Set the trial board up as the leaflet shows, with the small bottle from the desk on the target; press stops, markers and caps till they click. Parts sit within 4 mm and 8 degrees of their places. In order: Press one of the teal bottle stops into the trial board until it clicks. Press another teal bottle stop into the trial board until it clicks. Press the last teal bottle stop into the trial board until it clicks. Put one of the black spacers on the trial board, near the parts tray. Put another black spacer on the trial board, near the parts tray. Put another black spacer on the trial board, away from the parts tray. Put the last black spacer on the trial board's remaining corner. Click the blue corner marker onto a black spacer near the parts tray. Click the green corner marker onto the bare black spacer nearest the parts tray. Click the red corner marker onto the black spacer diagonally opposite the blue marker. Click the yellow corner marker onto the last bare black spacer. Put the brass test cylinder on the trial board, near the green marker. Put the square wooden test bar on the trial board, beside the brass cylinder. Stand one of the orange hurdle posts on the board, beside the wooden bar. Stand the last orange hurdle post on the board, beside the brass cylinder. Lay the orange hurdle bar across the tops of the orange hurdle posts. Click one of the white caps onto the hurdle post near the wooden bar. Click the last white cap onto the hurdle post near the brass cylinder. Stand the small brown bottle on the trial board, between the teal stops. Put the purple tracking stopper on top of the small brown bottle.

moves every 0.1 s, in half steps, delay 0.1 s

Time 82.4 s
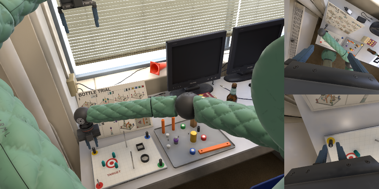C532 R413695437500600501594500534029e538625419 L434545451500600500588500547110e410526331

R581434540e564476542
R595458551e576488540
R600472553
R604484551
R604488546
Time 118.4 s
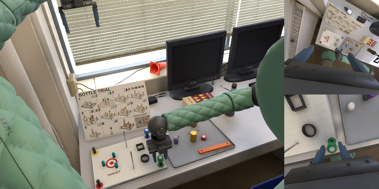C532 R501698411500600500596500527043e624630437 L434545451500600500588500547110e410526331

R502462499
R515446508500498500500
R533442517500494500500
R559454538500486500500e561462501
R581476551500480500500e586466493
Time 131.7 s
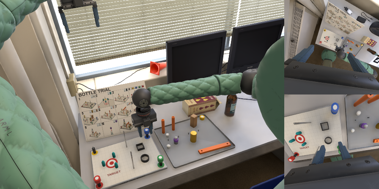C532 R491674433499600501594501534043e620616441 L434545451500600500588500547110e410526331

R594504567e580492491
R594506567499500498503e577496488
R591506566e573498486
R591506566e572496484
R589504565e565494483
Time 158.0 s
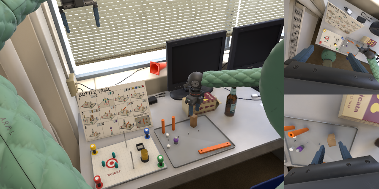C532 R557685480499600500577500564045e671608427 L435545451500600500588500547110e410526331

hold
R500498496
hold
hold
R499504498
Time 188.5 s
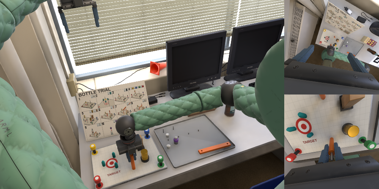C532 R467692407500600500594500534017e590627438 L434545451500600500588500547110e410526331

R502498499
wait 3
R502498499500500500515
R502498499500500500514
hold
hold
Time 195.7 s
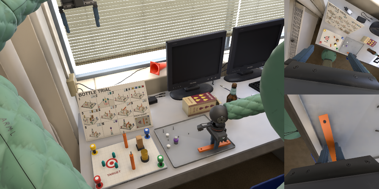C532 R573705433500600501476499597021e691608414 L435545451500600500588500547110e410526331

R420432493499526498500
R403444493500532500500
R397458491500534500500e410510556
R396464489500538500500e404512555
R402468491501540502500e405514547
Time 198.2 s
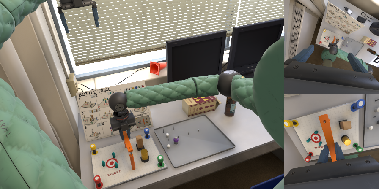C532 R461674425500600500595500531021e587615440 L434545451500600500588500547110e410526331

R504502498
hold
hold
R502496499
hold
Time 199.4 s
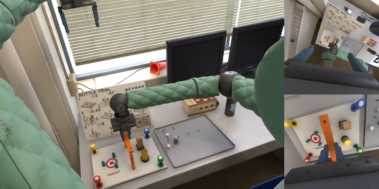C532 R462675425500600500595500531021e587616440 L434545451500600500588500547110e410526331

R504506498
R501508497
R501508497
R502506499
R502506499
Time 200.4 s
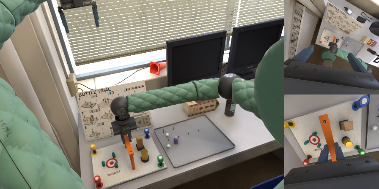C532 R462680425500600500595500530021e587619439 L434545451500600500588500547110e410526331

R502508499
R501508497
R501506497e492504497
hold
hold
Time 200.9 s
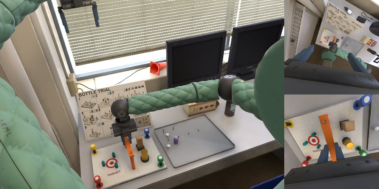C532 R462682425500600500595500530021e587620439 L434545451500600500588500547110e410526331

hold
hold
R502500499500500500515
R502500499500500500514
hold
hold
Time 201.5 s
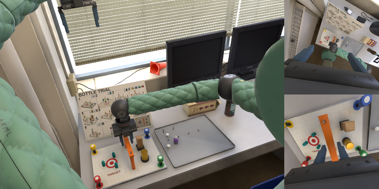C532 R462683425500600500595500530036e587619439 L434545451500600500588500547110e410526331

R504488498
R504472498
R512460505
R531456518
R558468536
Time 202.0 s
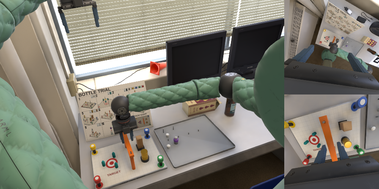C532 R463677426500600500595500530035e588618440 L434545451500600500588500547110e410526331

R579488550500498500500e572492509
R591508557e581498506
R592516559500498500500e581504502
R595522560500498500500e586510497
R593522561e582508495
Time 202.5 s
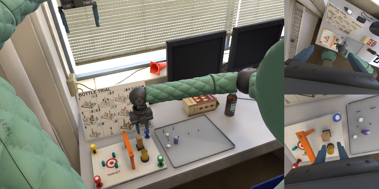C532 R484677440500600500595500532035e608615442 L434545451500600500588500547110e410526331

R591524557500498500500e572508493
R589532556e569510490
R586544555500498500500e563514488
R577554551
R563562540
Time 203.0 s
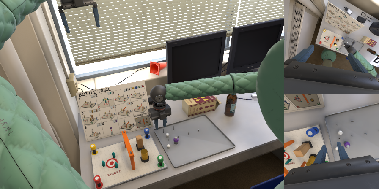C532 R509689457499600500594501533035e634617439 L435545451500600500588500547110e410526331

R542564526
R520554513502498499500
R506536504
R499516498
R498504496
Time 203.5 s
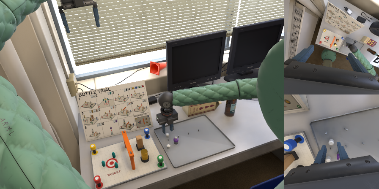C532 R515701461499600500594500534035e638622437 L434545451500600500588500547110e410526331

hold
hold
hold
hold
hold
R496496497
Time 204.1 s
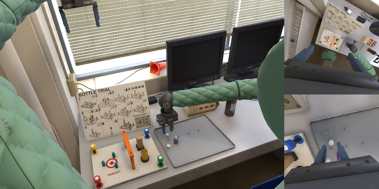C532 R515701461499600501594500534035e638622437 L435545451500600500588500547110e410526331

hold
R498496496
hold
hold
R499508498
R498518496
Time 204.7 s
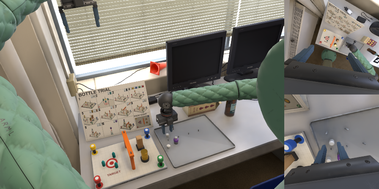C532 R515702461499600501594500534035e637622437 L435545451500600500588500547110e410526331

R498528496
R501532497e478518500
R501526497e482514500
R499514498e480512501
R499504498
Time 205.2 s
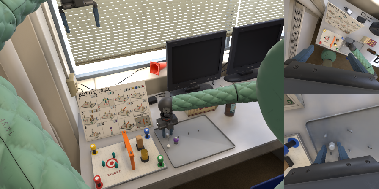C532 R515709461500600500594500534035e636625436 L435545451500600500588500547110e410526331

hold
hold
R501498497500500500474
hold
R499496498
hold
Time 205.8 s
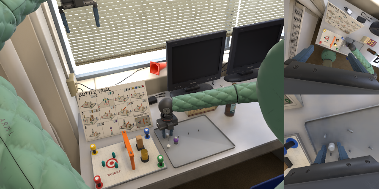C532 R515710461500600500594500534034e636625436 L435545451500600500588500547110e410526331

hold
hold
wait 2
R498480496
R496462496
R480436492
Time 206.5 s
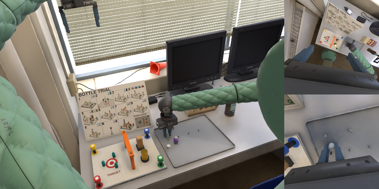C532 R515707461499600500594500534019e636625436 L435545451500600500588500547110e410526331

R462420486
R438414479e437476518
R425420475e422476519
R414432471e410484516
R409438470e403490513
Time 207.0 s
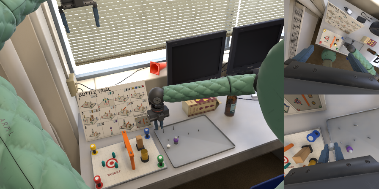C532 R501688457500600500594500534019e628618440 L434545451500600500588500547110e410526331

R404444470e400488510
R401448467
R401450467
R401450467
R402454469e390486495
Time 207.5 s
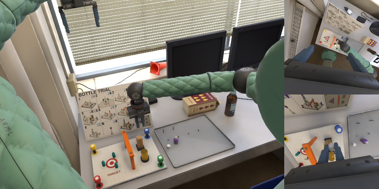C532 R476675449500600500594500534019e605614442 L434545451500600500588500547110e410526331

R404464470
R425488475
R448512481
R475522490
R494518496
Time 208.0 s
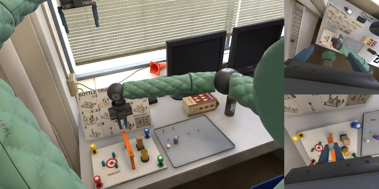C532 R456672443500600500594500534019e584612440 L434545451500600500588500547110e410526331

R503508501
hold
R501496497
hold
hold
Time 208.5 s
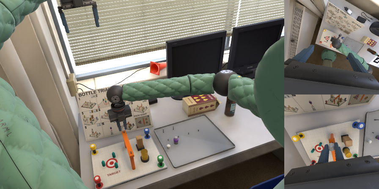C532 R455674443500600500594500534019e582614440 L434545451500600500588500547110e410526331

hold
R504498500
R507498501
hold
hold
hold
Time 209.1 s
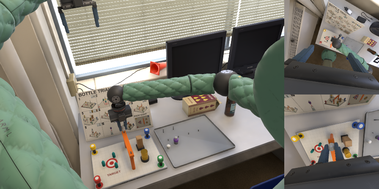C532 R456674443500600500594500534019e583614440 L434545451500600500588500547110e410526331

hold
R501500497
R501504497
R503508496
R504508498
R502510499
R502508499
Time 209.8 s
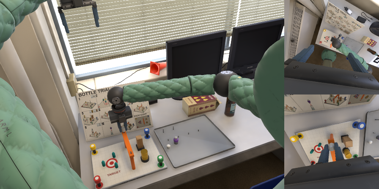C532 R456676443500600500594500534019e583615439 L434545451500600500588500547110e410526331

R501510497
R502510499
R502510499
R502508499
hold
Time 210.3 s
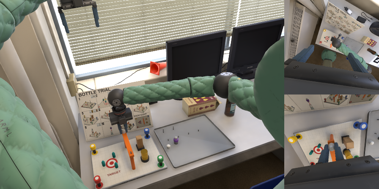C532 R456679443500600500594500534019e583616439 L434545451500600500588500547110e410526331

hold
hold
hold
R502500499
R502498499500502500515
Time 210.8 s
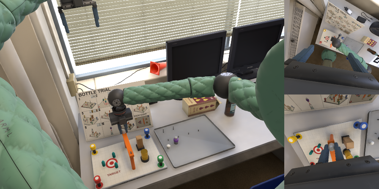C532 R456679443500600500594500534019e583617439 L434545451500600500588500547110e410526331

R502496499
hold
hold
R501492497
R503480496e487488500
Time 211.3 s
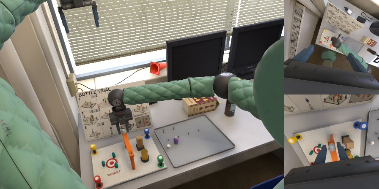C532 R456679443500600500594500534034e583617439 L434545451500600500588500547110e410526331

R505464497500498500500e492484502
R517452498500492500500e506486504
R534450496500484500500e519486506
R550464497500474500500e538488508
R560486495500466500500e544496507
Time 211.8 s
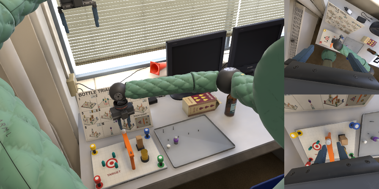C532 R462669442500600500590500544034e589610441 L434545451500600500588500547110e410526331

R564502495500462500500
R560508495500462500500
R558512495500462500500
R554510495499462498500
R554510495499462498500
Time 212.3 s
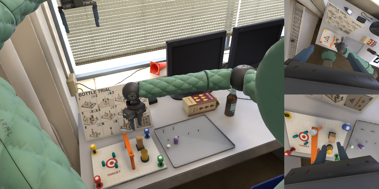C532 R477672442499600500570500572034e604611442 L434545451500600500588500547110e410526331

R553512494500462500500
R551514495500462500500
R551512495500462500500e538500499
R551514495500462500500
R552516496500464500503
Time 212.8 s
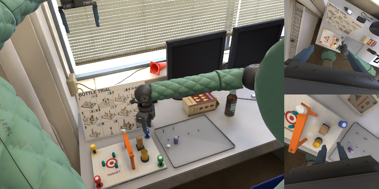C532 R490676441499600500541500591034e617610442 L434545451500600500588500547110e410526331

R553520494499464498500
R554522495501464497500
R556530496502462499500
R557538494500462500500
R562554494500464500500
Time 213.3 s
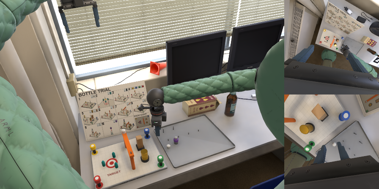C532 R505684440500600501508499600037e631612440 L435545451500600500588500547110e410526331

R559566493500468500500e538524487
R542568495500476500500e524524490
R525564496500486500500e505526493
R510544497
R502524499
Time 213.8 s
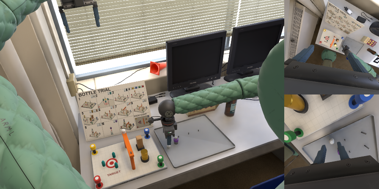C532 R514699439499600500490500600037e638616438 L435545451500600500588500547110e410526331

R499508498
hold
hold
hold
hold
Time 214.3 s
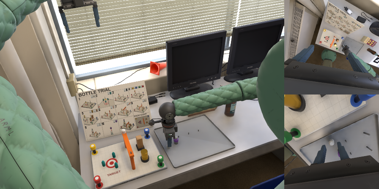C532 R515701439499600500490500600037e638618438 L435545451500600500588500547110e410526331

hold
R496496497
R496496496
hold
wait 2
R499508498
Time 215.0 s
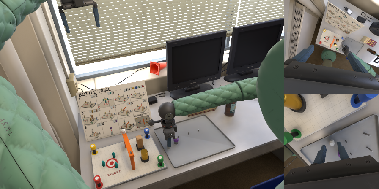C532 R514701439499600500490500600037e638618438 L435545451500600500588500547110e410526331

R501520497
R501530497500498500500
R500530500
R499524498
R499514498
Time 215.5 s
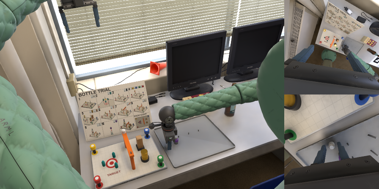C532 R514708439499600500490500599037e637621437 L435545451500600500588500547110e410526331

R499506498
hold
hold
R498496496500500500472
hold
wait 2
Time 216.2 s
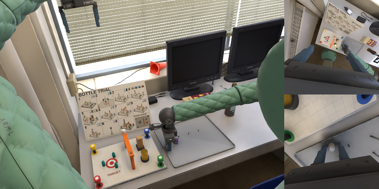C532 R514710439499600500490500599037e637622437 L435545451500600500588500547110e410526331

hold
R501496497502500499500
R501496497
hold
hold
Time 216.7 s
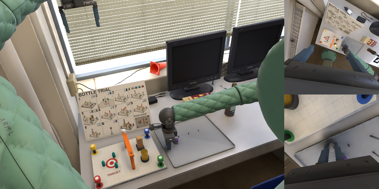C532 R514710439500600501490499599019e637622437 L435545451500600500588500547110e410526331

R499482498
R496462496500502500500
R485438487500506500500e482480509
R470422477500512500500e469472513
R453414465500522500500
R441422458499530498500
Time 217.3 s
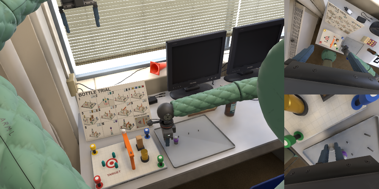C532 R511699437499600501494499600019e635617438 L435545451500600500588500547110e410526331

R437436455499534498500
R435444454500536500500
R439454454500538500500
R440458456500538500500e429500506
R440460456500538500500e428498505
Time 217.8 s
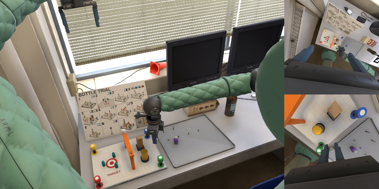C532 R496683427500600500524500597019e620615441 L434545451500600500588500547110e410526331

R441462458501536502500e429500502
R441462458501536502500
R439462454500536500500
R436464452498536501500
R435472454498534501500
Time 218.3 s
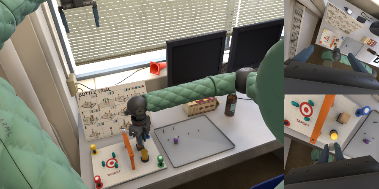C532 R478672414500600501558499581019e599614442 L434545451500600500588500547110e410526331

R445492462500528500500
R462514470500518500500e448516490
R480522483501510502500
R495516494
R502508499
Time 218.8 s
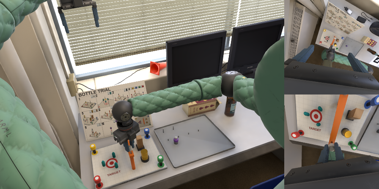C532 R467673407500600500572500569019e589616440 L434545451500600500588500547110e410526331

hold
hold
hold
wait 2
R504496500
hold
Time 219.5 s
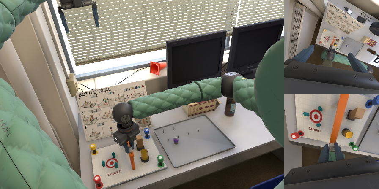C532 R467675407499600500572500569019e589617440 L434545451500600500588500547110e410526331

hold
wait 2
R504500498
R504504498
R504506498
R501508497
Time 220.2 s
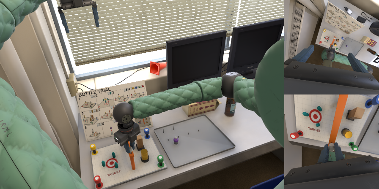C532 R468675407499600500572500569019e589618440 L434545451500600500588500547110e410526331

R501508497
R501508497
R502508499
R502510499
R502510499
